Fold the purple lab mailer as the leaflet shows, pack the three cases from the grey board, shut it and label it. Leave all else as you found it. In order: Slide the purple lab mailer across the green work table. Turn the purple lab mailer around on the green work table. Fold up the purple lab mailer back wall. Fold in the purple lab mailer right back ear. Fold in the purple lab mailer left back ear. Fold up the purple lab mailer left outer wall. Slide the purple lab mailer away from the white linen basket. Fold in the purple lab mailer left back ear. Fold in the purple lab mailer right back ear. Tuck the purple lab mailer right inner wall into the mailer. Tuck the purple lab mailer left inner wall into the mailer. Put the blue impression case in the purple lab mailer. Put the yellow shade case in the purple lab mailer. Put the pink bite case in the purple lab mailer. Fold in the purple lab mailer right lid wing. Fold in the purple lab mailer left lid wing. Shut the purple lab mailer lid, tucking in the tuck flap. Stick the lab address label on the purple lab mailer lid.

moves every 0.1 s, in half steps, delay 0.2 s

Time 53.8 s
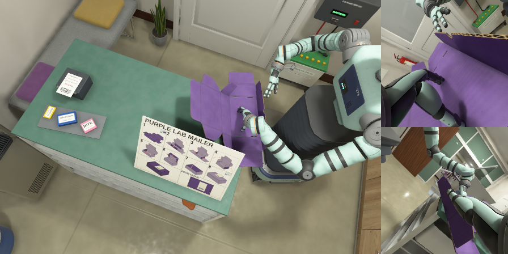C567 R629796433486594469464467413024t546587563i522618584m503629583e697785508 L590800387482598501504502400081t513512602i518411604m504409605e651773319

R455442531510468497500i501503496m501500501
R432442524512472496500e393438513 Lm502510502
R420442520514474497500e391438497
R436454513511482498500m500500501e418450492
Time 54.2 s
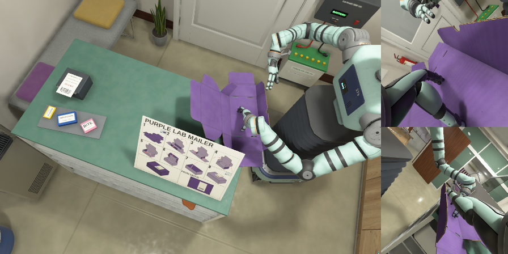C567 R619782441496597476487476404023t546587563i522618585m504628585e678771515 L590800387482598501504502400081t513512602i518411604m504409605e651773319

R470476506504492499500 Lt506495500
Lt505495501
hold
Lt505494501
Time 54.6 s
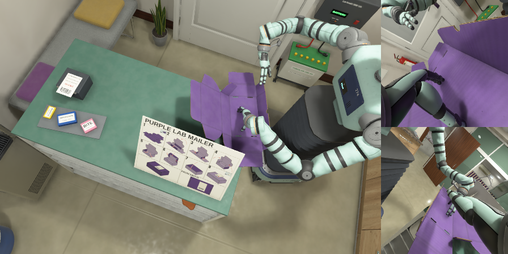C567 R612778443498598479493479403023t546587563i522618585m504629586e668764514 L590800387482598501504502400081t513512602i518411604m504409605e651773319

Li500501500m502510502
Li500502500
R498500495 Li499503501
Lt505493501i499505501
Lt505493502i500506502m502511503
